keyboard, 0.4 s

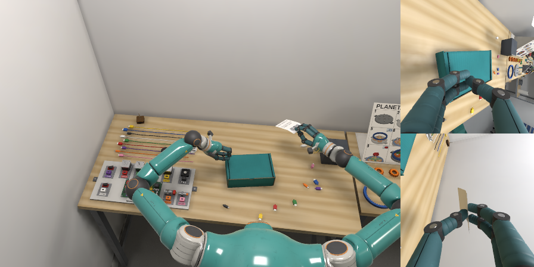R 404 1171 1012, -63 10 77, -1 -99 11, 0, tips 0 -6 145, 12 7 146, -12 8 146. L 83 1256 941, 64 75 18, 77 -63 -11, 0, tips 0 5 144, 12 -3 146, -12 -3 146. Base. Camera 1406, -3 76 65, 100 3 0

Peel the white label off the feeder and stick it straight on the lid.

R> a85 f10 s17 i1 q22 l5 L> thumb 0 7 4 index 0 -4 2 middle 0 -5 2
